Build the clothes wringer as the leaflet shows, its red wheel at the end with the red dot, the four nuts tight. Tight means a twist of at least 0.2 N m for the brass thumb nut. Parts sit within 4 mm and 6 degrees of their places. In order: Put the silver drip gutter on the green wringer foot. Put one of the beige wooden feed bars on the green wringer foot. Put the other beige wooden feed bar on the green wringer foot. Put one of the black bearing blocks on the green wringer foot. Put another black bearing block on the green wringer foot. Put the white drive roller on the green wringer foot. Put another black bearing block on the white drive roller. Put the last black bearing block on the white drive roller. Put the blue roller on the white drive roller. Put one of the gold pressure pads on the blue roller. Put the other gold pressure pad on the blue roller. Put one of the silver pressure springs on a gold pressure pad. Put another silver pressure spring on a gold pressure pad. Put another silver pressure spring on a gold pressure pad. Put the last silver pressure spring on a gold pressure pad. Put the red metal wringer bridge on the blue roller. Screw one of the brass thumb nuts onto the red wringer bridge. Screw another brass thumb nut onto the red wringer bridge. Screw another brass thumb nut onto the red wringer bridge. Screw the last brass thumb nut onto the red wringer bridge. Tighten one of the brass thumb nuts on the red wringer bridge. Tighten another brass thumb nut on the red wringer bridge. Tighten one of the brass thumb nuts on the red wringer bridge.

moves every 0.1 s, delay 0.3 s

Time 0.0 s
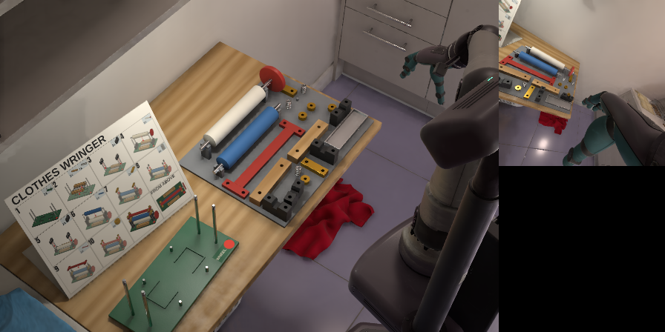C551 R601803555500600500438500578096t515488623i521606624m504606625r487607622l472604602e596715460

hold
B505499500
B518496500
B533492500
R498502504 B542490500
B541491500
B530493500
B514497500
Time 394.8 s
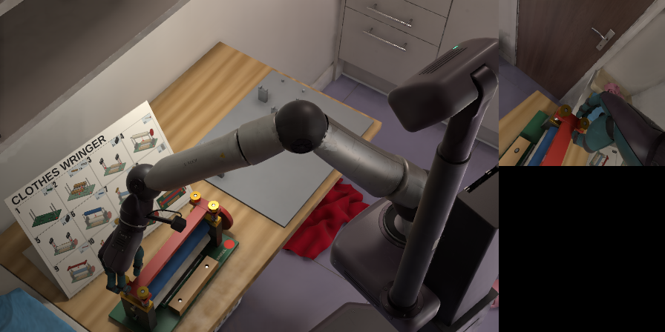C551 R430839446500600500447500415030t516527624i524569626m507574627r490540566l478539560e519746471

R513498484i500498500m500501500
R513499489
R510499494i501500500
hold
hold
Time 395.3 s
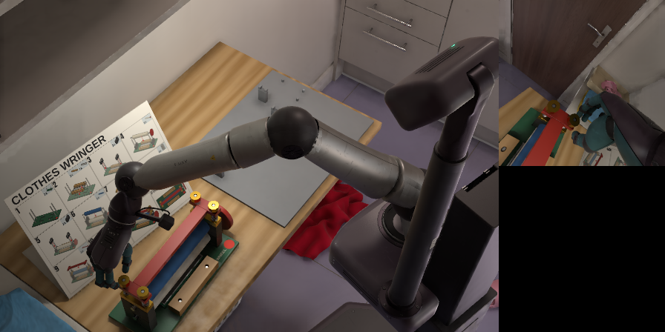C551 R426839446501600500446501416025t515527624i523567625m507567625r490540566l478539560e518748470

hold
hold
R502499499500503500500t500510500i499494500m500490500
R504500499500510500500
R505500499500512501500t500505500i500494500m500498500
R505501499500510501500t501509497i499496498m500496497r500500499
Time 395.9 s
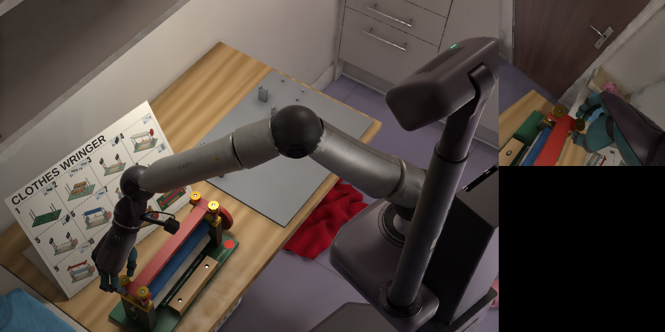C551 R428839444500600500446501416025t515527624i524567625m506567625r490540566l478539560e519747470

R504501500500505500500t504525490i498488495m499487493r500500497l501501498
Rt507538481i497482492m499479489
Rt508540479i497480492m499477489r500500497l501501497
Ri496480492r500500497
R502499499500503500500r500500497l500500498
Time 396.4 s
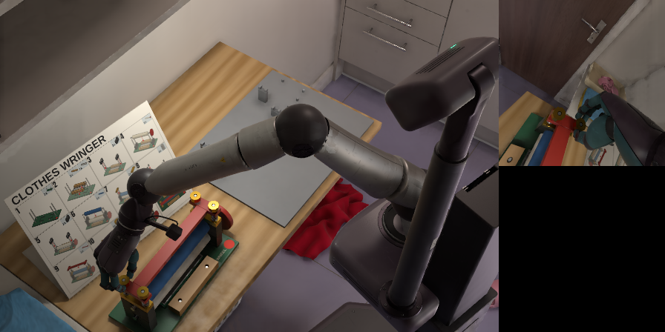C551 R429840444500600500437500423017t513532624i524563625m506565625r490540565l479539559e521744468

R502499499500508500500r500500497l500500498
R502499499500514500500i497479492r500500497l500500498
R501499499500520500500
R501499499500524500500r500501497l500501498e511491484
R501499500501526500500
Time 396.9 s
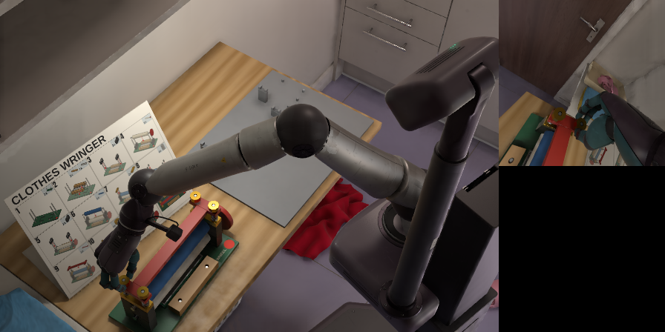C551 R429840444500600500434500425014t513533624i523562625m504563625r490540561l479540555e522744467

R501499500501526501500
R501499500501527501500t512539479i497481492r500501499l500501498
R501499500500524501500
R501499501500519500500
R501499501500514500500t514539479m501477488r499501499
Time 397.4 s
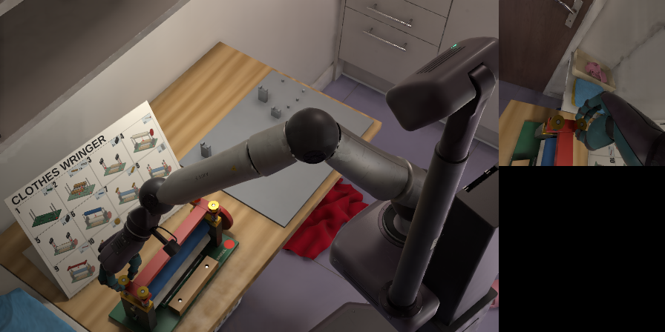C551 R429840443501600500415500448014t510533624i523561625m504564625r490541557l478541552e526741461

R501499501500511500500
R502499501501510500500
R502499500501509500500
R502500500501509500500t516539479i495481492r500501500
R502500501500509500500
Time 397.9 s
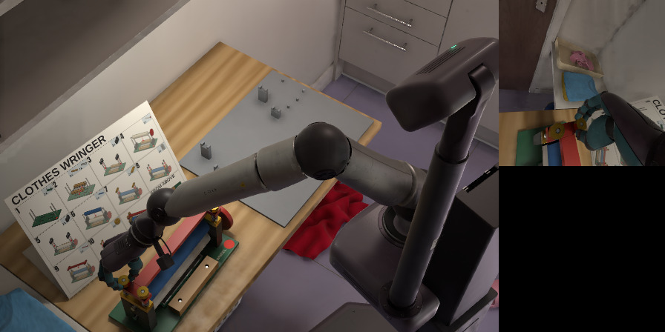C551 R429840443500600500404500471014t510533624i525561625m507565625r490542556l478542551e529740452

R502500501500510500500
R502500501500510500500t518539478i495480491e504508476
R502500500500510499500
R503500499500509499500
R503499499500508500500e504510477
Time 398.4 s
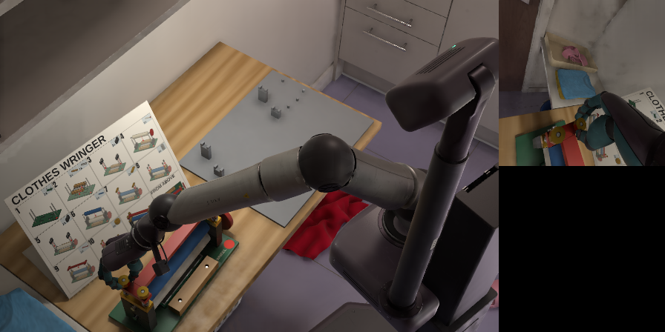C551 R429840443500600500402500482015t509533623i525562625m509565625r490543556l478542551e531741445

Rt518540478m496476487
hold
R502499500
R502499500500500500500t518540477i499476490m502480490
Rt515539478m503487494
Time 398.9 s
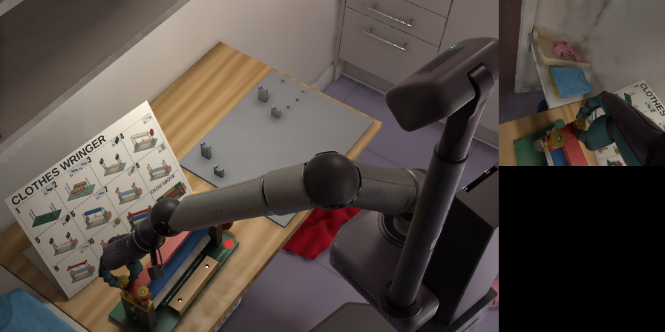C551 R429840444500600500400500493015t510533623i522563625m509565625r490543556l478542551e533743438

Ri497473488m503491496
R501499495
hold
Rt509537480i498474490
R502495494t504519493i500486496m500496498
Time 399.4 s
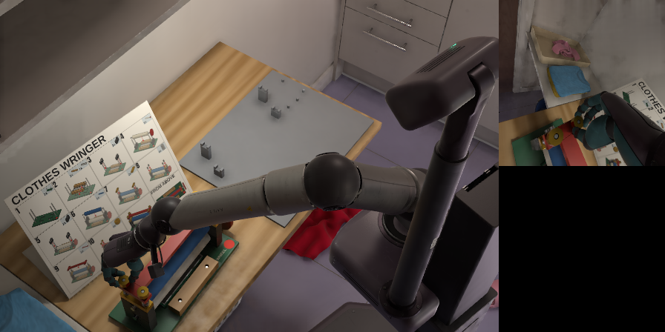C551 R429840445499600500400499495011t518534624i525565626m505555622r490543556l478542551e533744437

R502490493t499500500i499500500m500501500
R502485493t500498500i498503500m500503500
R502481493t501496500i498504500m500504500
R502482494t500493499i499506499m500507500r500498502l500499502
R502487495t498493500i500502499m501508500r500497504l500499503
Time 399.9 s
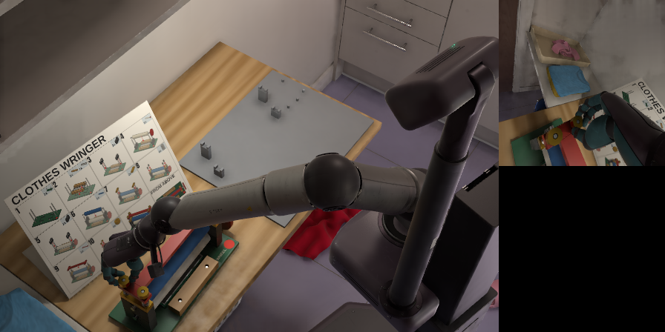C551 R429839445500600501400500495014t518533624i524567626m506556623r490543556l478542551e533744437

Rt497496501i501498500m501507502r500498507l501498506
Rt498499501i501497500l501499504
Rm500501501r500500504
Rl500500502
Rt499500500r500500502
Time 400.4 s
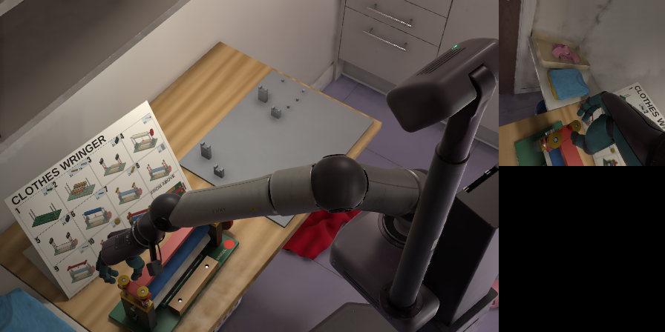C551 R429834443500600500400500494030t517524624i523571625m506567624r490540560l478540554e535742436

Rr500500502l500500502
hold
Rl501500501
hold
hold
Rl500499501
R501499501
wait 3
R504498498500493500500
R508497496500487500500
